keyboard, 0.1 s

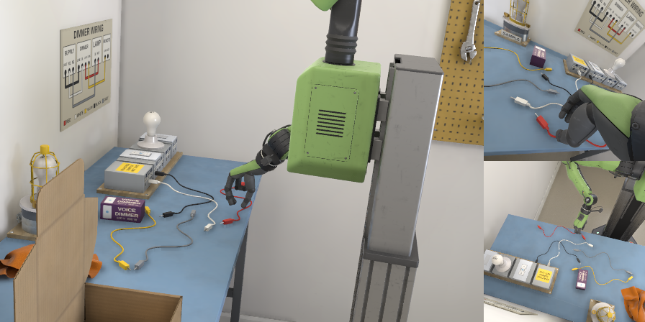R 45 644 1673, -6 100 -6, -85 -2 52, 21, tips 14 29 124, 23 65 125, 6 65 125, -10 40 66. Base. Camera 701, 3 30 95, 100 -9 0

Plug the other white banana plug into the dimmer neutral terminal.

B 0 0 0.3
